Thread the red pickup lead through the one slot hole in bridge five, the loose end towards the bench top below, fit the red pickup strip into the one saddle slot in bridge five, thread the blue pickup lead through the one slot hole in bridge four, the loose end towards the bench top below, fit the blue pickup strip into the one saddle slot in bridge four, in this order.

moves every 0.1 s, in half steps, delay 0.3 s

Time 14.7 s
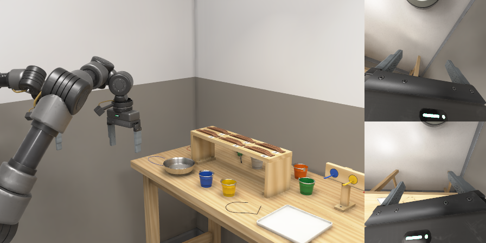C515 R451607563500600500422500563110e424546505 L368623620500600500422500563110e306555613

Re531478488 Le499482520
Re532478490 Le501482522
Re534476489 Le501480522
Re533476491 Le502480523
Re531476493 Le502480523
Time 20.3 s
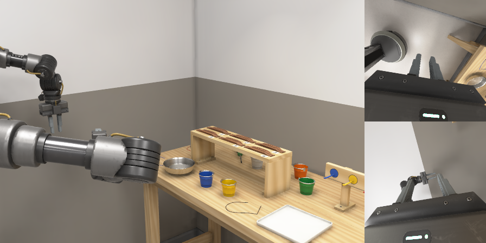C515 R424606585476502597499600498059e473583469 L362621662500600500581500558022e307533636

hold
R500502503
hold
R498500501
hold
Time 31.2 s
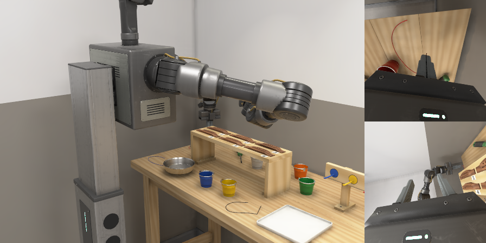C515 R569586665505500600500600500059e582564540 L535659771500600500595500531000e486562743

R492510499 L505398489488516486500
R489514498 L508358487481524477500
R489514498 L505358479477530470500
R492516499 L504358478474534467500
R496518501 L507360475472538463500e419426542
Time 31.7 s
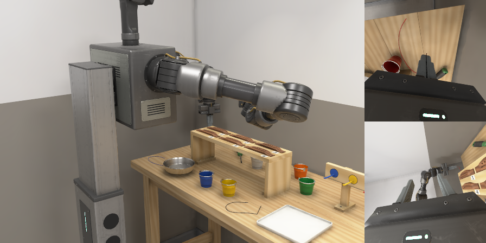C515 R568587665505500600500600500059e582565540 L536648770505600495597496526000e481555748

R497520500 L510356476472538461500
R497518500 L509358474476536458500
R496518498 L509354474478534454500
R497516500 L507358471478534452500
R497518500 L505368462480532451500
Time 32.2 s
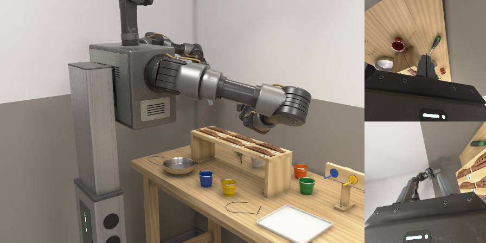C515 R566592665505500600500600500059e582568541 L537615765528592471596471502000e462536760

R497518500 L506380449481530452500
R497518500 L509396430484528450500
R496518498 L511410414485526447500
R496518498 L510428395487524446500e436546520
R494518499 L508440382487522446500e445554516
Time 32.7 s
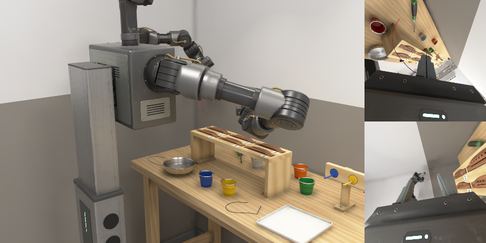C515 R566596665505500600500600500059e581571541 L539584756549570448576437486000e445530765

R496518501 L506450369488518445500e455556509
R497520500 L507456363489516449500e472562510
R500518500 L507456363491512455500e491552504
R499518498 L507460361491510462500e510540500
R499518498 L507462361494506470500e525526497
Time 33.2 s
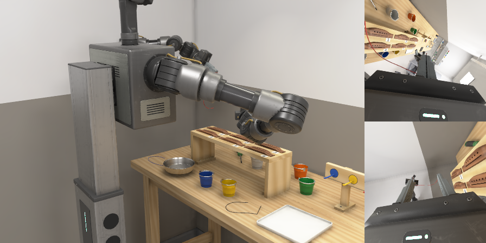C515 R565600665505500600500600500059e580574542 L541569730562540433539410482000e432539769

R496518498 L506464362495504479500e540516494
R497518500 L505466364e554502494
R497518500 L505470374e562494488
L504480414499500498500e546490492
hold
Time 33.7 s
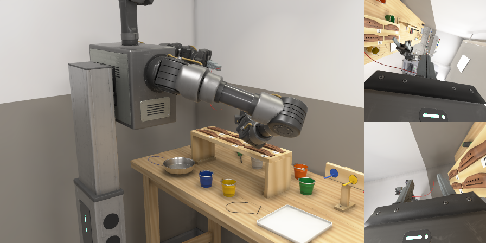C515 R564604665505500600500600500059e580577542 L542560697566521428515402485000e434547769

L498498494
hold
R498500501
hold
hold
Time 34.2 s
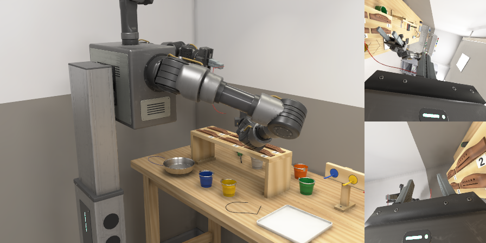C515 R564606665505500600500600500059e579578543 L543556683566520428514402486000e443546768

R502500496 L503500498
hold
hold
R500498500
hold
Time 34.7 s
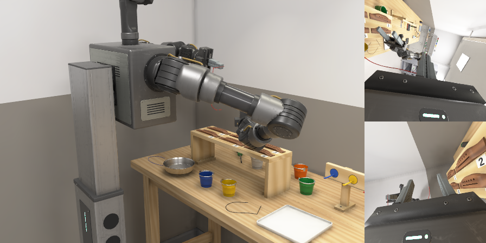C515 R564606664505500600500600500059e579578543 L543556683566520427514402486000e443546768

hold
hold
R500500500
hold
hold
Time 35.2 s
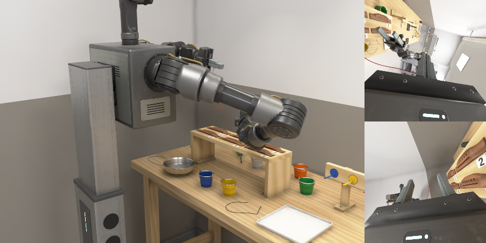C515 R564606664505500600500600500059e579578543 L543556683566520427514402486000e443546768

hold
hold
hold
hold
hold
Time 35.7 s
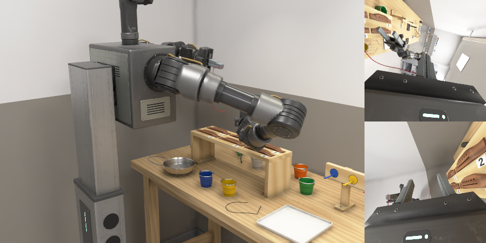C515 R564606664505500600500600500059e579578543 L543556683566520427514402486000e443546768

R459496519487500516466
R420492536475502530500e518486551
R394486547466502539500e523480579
R398490547468504535500e524478593
R413492546473504528500
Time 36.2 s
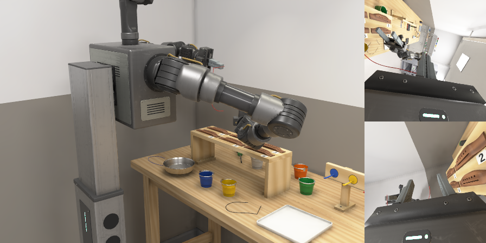C515 R561606666505505600494600496058e580578543 L543556683566520427514402486000e443546768

R431496541482502520500
R447496540490500510500
R461498535
R477500523
hold
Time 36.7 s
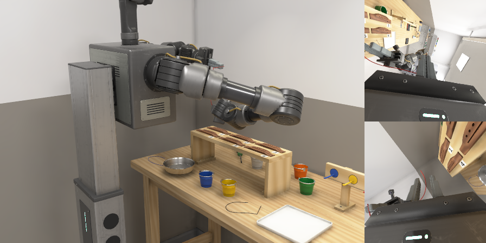C515 R540604677504527596471593476025e584574564 L543556683566520427514402486000e443546768

R498500501
hold
hold
hold
hold
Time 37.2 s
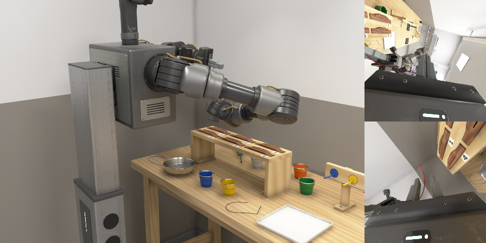C515 R536604681504528596471592475025e584576572 L543556683566520427514402486000e443546768

R498498504
hold
hold
hold
R499500498500500500482
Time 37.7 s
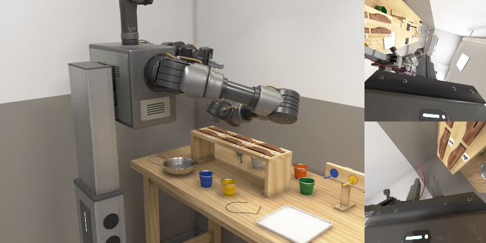C515 R536604681504528596471592475025e584575572 L543556683566520427514402486000e443546768

hold
hold
R500500500
hold
hold
R500500500500500500497
